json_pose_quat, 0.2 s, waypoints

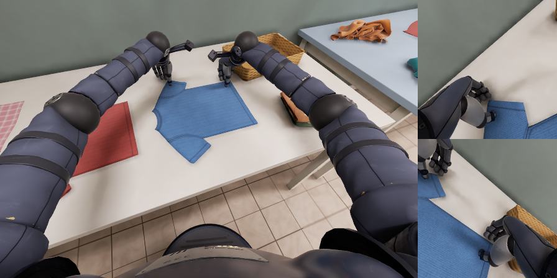R 735 -126 17, 0 0 -100, 97 23 0, 30, tips 15 25 124, 21 69 125, 4 69 125, -12 70 122, -28 72 109. L 765 113 16, 0 0 -100, -97 -23 0, 30, tips 15 -25 124, 21 -70 126, 4 -70 125, -12 -70 122, -28 -72 109. Base. Head -5 55. Camera 122 -6 463, 57 -5 -82, -9 -100 0
{"right": {"position": [0.735, -0.126, 0.017], "rotation": [0.001, 0.620, 0.785, -0.001], "gripper": 0.030, "thumb": [0.015, 0.025, 0.124], "index": [0.021, 0.069, 0.125], "middle": [0.004, 0.069, 0.125], "ring": [-0.012, 0.070, 0.122], "little": [-0.028, 0.072, 0.109]}, "left": {"position": [0.765, 0.113, 0.016], "rotation": [0.001, 0.786, -0.619, 0.000], "gripper": 0.030, "thumb": [0.015, -0.025, 0.124], "index": [0.021, -0.070, 0.126], "middle": [0.004, -0.070, 0.125], "ring": [-0.012, -0.070, 0.122], "little": [-0.028, -0.072, 0.109]}, "base": [0.000, 0.000, 0.000], "head": [-0.086, 0.959]}

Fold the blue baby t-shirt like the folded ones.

{"right": {"position": [0.735, -0.127, 0.015], "thumb": [0.015, 0.025, 0.125], "index": [0.021, 0.070, 0.125], "little": [-0.027, 0.072, 0.109]}, "left": {"position": [0.766, 0.113, 0.014], "thumb": [0.015, -0.024, 0.124], "index": [0.021, -0.069, 0.126], "middle": [0.004, -0.070, 0.126], "little": [-0.027, -0.072, 0.109]}, "base": [0.000, 0.000, -0.001], "head": [-0.088, 0.959]}
